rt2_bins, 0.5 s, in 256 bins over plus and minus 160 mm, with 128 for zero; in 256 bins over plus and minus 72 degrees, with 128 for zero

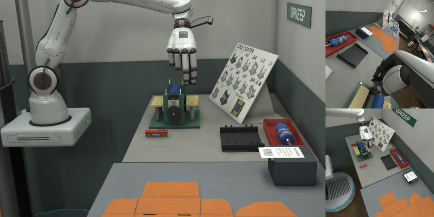R 641 -30 196, 1 -1 -100, 2 -100 1, 17, tips 22 47 177, 34 84 178, 9 85 178, -14 60 80, -31 59 72. Base. Camera 669 -1569 532, -9 96 -28, 100 8 -5

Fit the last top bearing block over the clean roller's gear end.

0 92 227 131 128 128 126 252 128 128 128 128 128 128 128 128 128 128 128 128 128 128 128 128 128 128
